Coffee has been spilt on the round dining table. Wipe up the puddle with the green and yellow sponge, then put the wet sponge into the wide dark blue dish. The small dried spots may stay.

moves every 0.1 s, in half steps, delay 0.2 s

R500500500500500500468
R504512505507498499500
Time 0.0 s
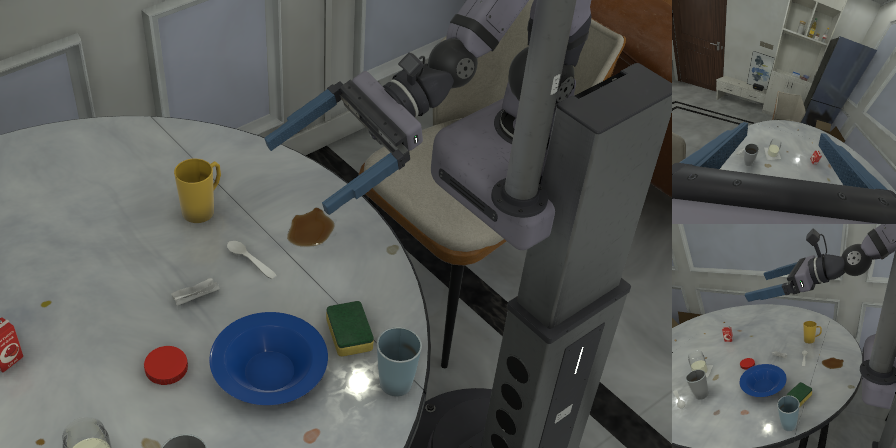C544 R488740511421529446441484579128e592681595

R506532511516496497500
R508550519525496495500
R512566524531494493500
R514572527534490491500
R516574529535488489500
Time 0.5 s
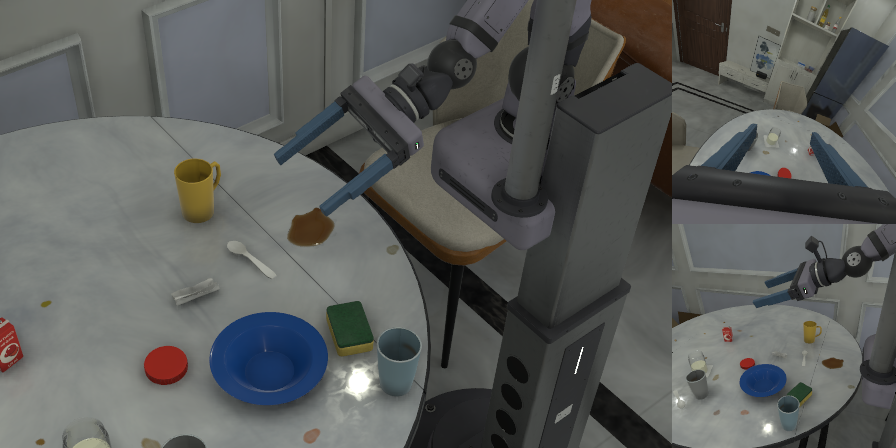C544 R490750515424541449437473573096e592681594

R516576529534488488500
R516576529531486488500
R517580530530484486500
R518582532530484483500
R519584533529482482500
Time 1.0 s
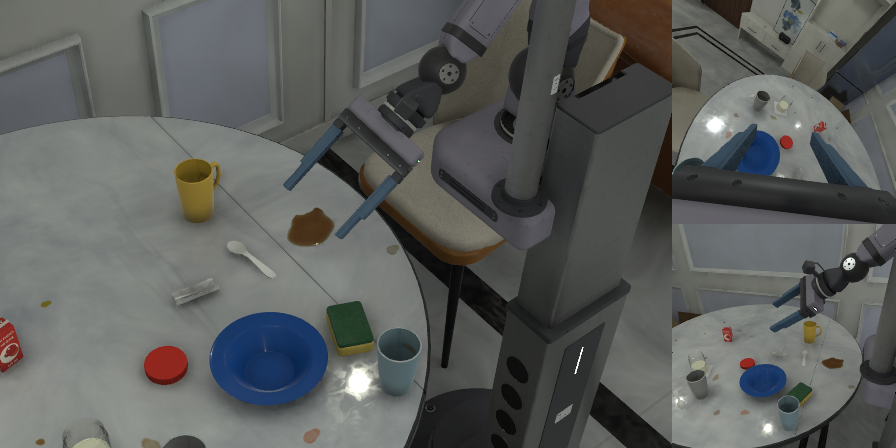C544 R495771523436563456425461553096e588680591

R519584533526480481500
R521588532522478479500
R521590532517478476500
R523594535513476474500
R526596535510476474500
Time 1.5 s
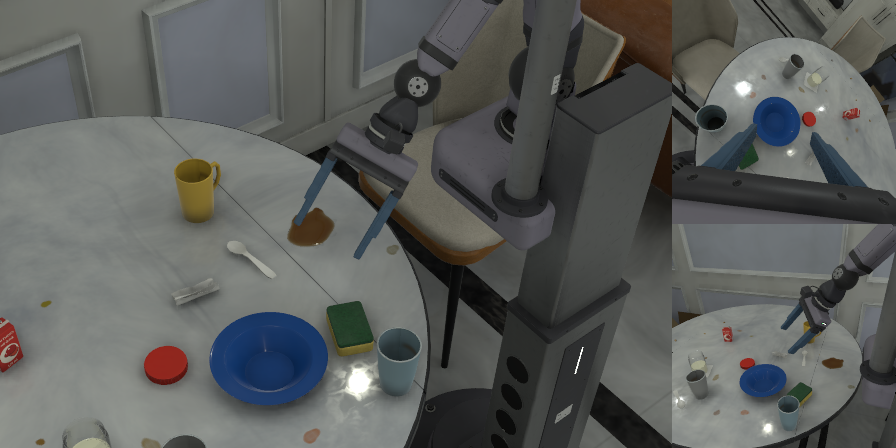C544 R500795531458583463410467529096e576682584

R528600534504476473500
R528600534497478474500
R526600528490480475500
R526602523484480477500
R517588512483484485500
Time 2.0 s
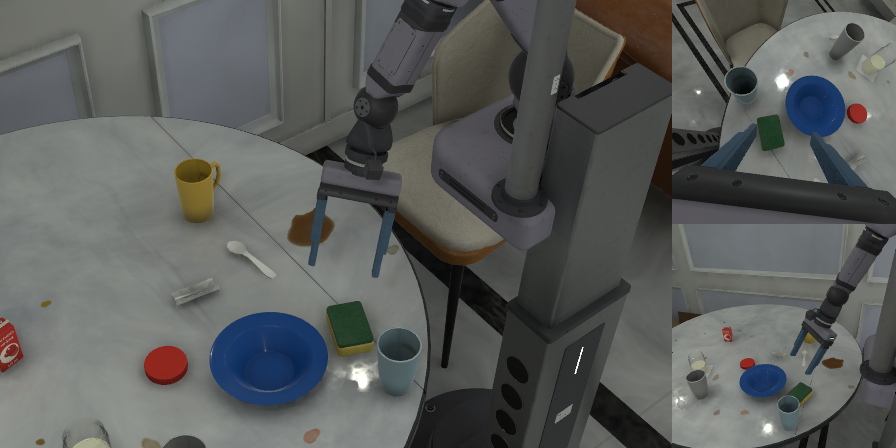C544 R508822540489590457401491508096e550692580

R511570501484488493500
R507542496489492496500
R503518497
hold
hold
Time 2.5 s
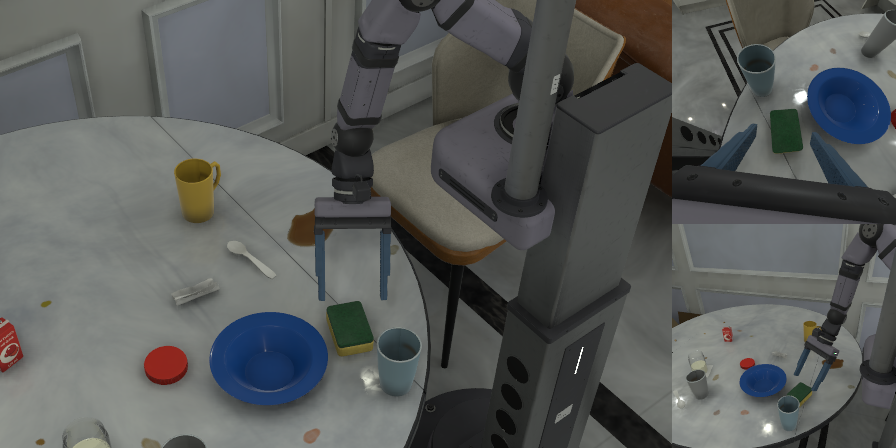C544 R510839541501584446400500498096e533706583

R498518494
R494538487
R494550479
R494550477
R498544481
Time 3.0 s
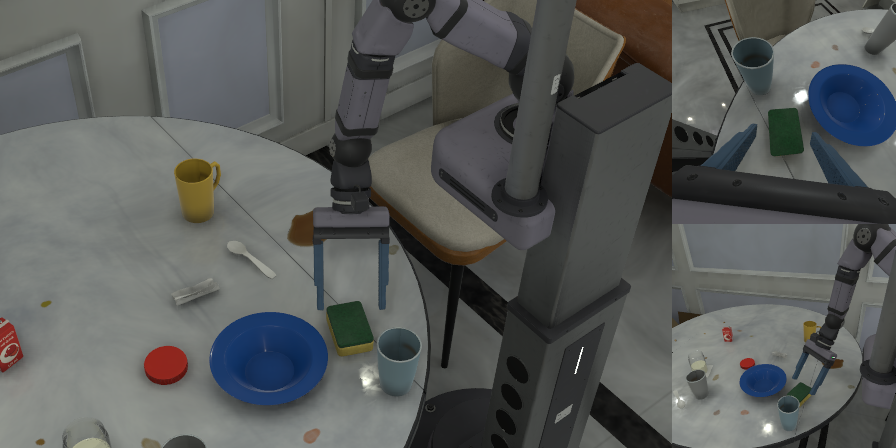C544 R510845538501585447400500498096e529712580

R499532486
R499516493
R500504497
R500500500
hold
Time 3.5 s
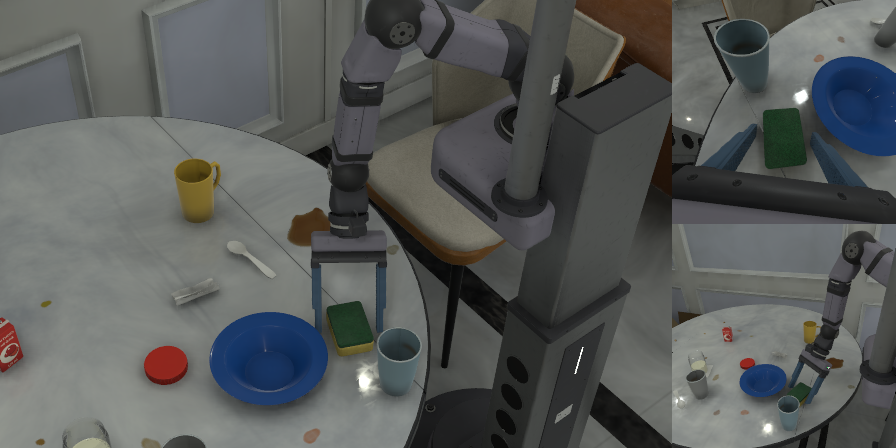C544 R509853535501585447400500498096e525718577

R500500500500500500460
R500500500500500500460
R500500500500500500460
R500500500500500500490
R500500500500500500494
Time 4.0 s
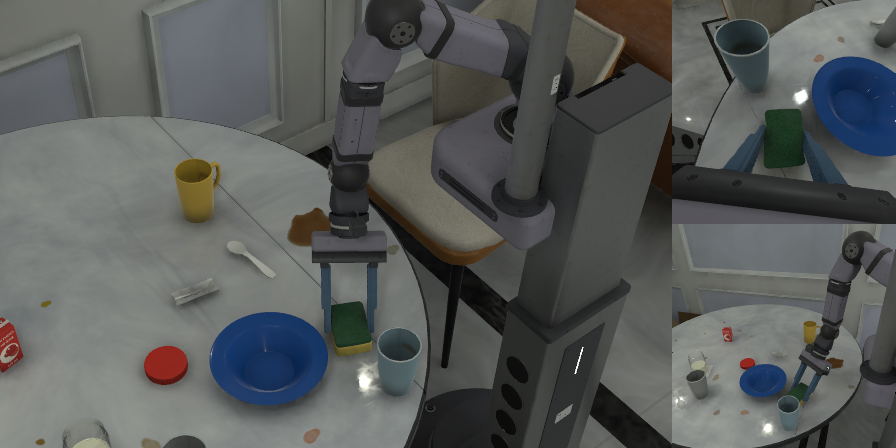C544 R509853535501585447400500498056e525718577

hold
R498498501
R496480511500504500500
R490460526500512500500
R485454548500522500500
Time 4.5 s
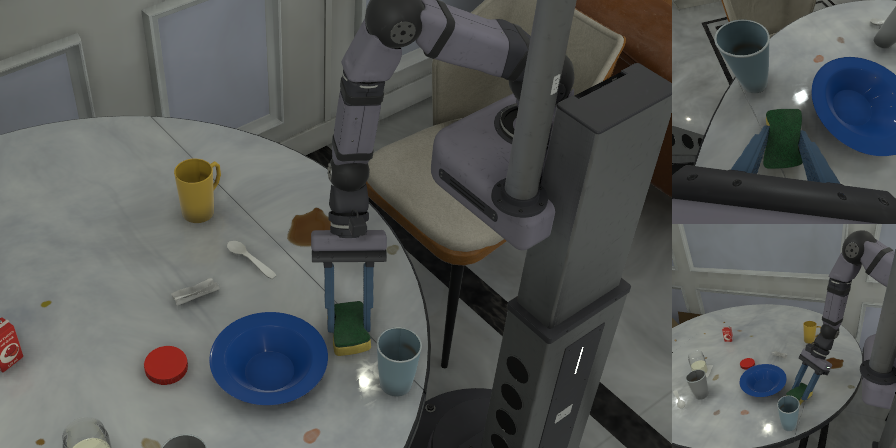C544 R509851536500585447400500500051e526717578

R481458565500530500500
R475472577500534500500
R473488584500534500500
R474496586500532500500
R474500586502534499500
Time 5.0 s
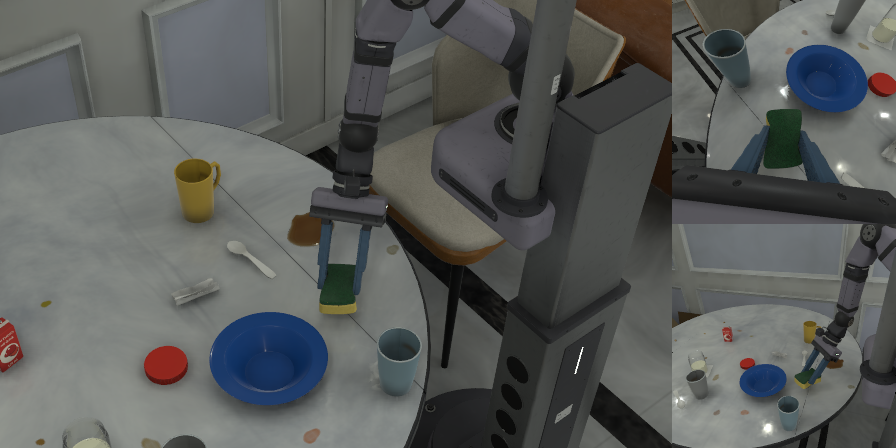C544 R503842554485584448404500527051e531708591

R473500587502534499500
R473502587500534500500
R474506588500534500500
R474514586503534500500
R477530576503534500500
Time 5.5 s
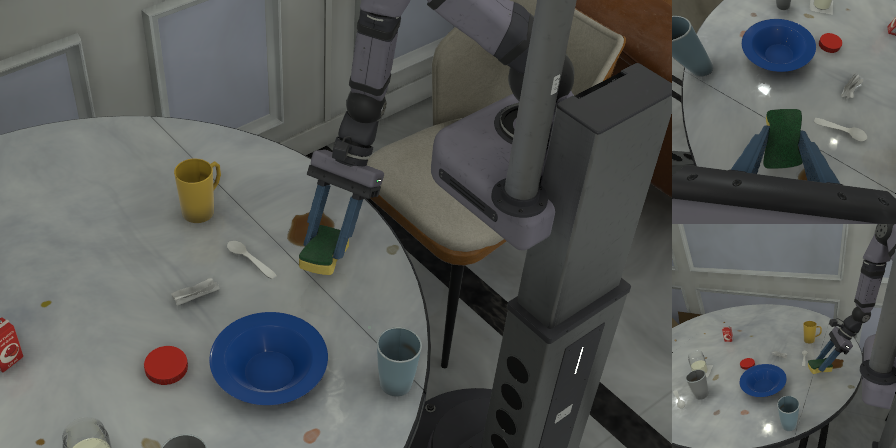C544 R496842578470584455417501556051e533708606

R482544564500530500500
R487548544500520500500
R492542525503510500500
R496524508
hold
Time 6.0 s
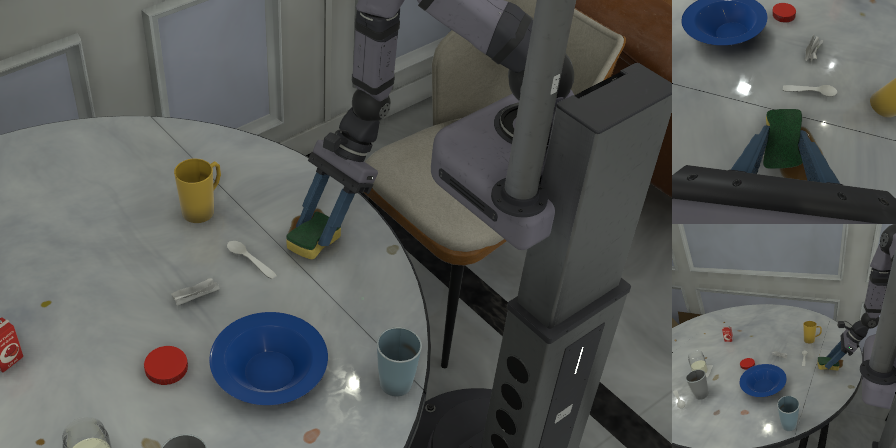C544 R492852593461584463431501573051e530715615

R501504502500500500500
hold
hold
R516500507
R531500519
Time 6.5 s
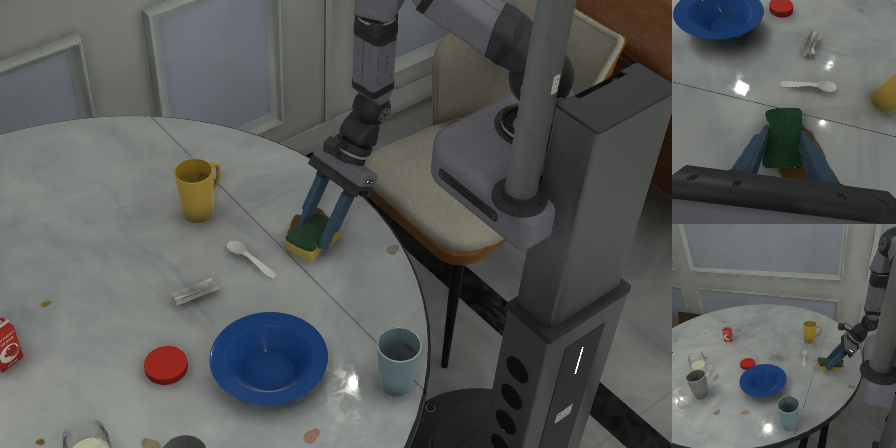C544 R492853594461584463432500573052e528718616

R529500533
R515502544
R494502546
R477502545
R465502539
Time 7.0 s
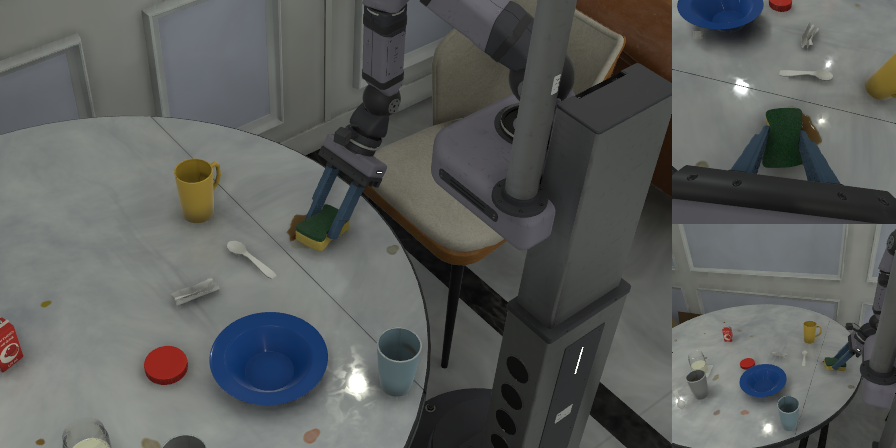C544 R496853601460584463432500573051e532718622

R457502530
R452502511
R451502494
R463502473
R480500457
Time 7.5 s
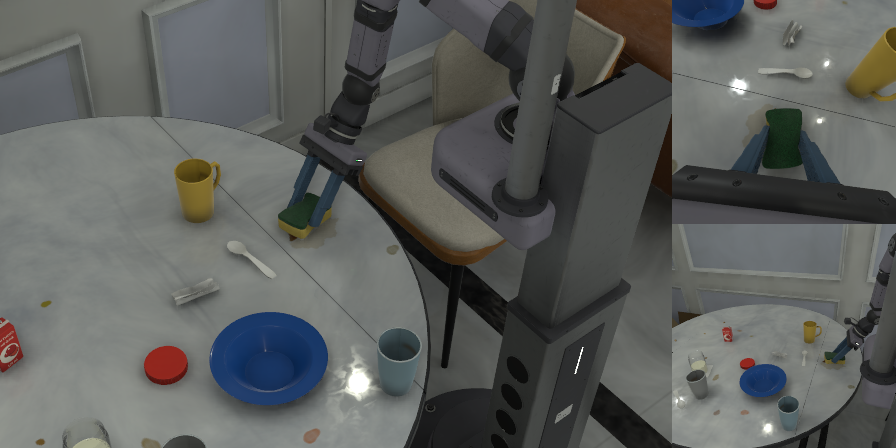C544 R485853608461584463432500573051e531720624

R501500450
R516502450
R531502456
R542502466
R546500483
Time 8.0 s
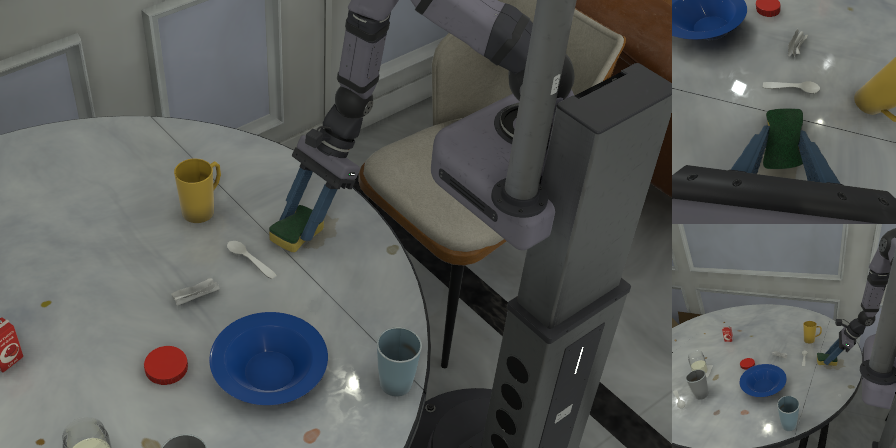C544 R486853597460584464432499573051e528719616

R548500502
R532502523
R512502540
R487502541
R474502531
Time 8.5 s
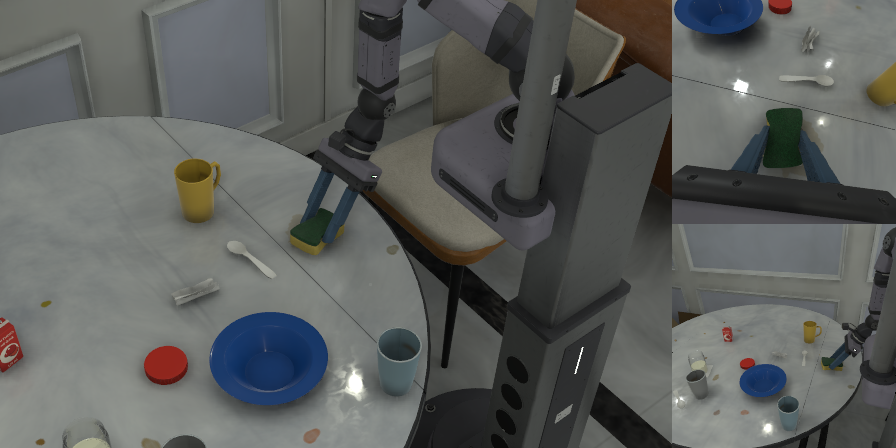C544 R494853600460584464432499573051e531718621

R480502516
hold
hold
hold
R494478487
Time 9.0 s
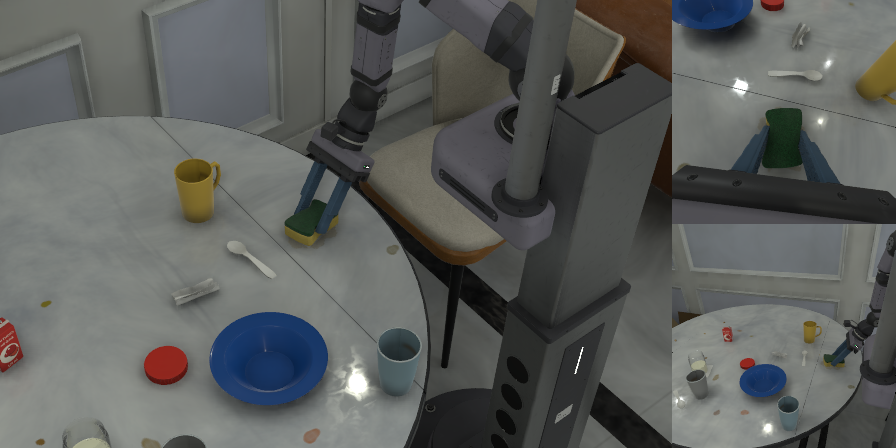C544 R491853604461584463432500573051e531719623

R492454471
R491436451
R489430436498500501500
R488434425
R487446418
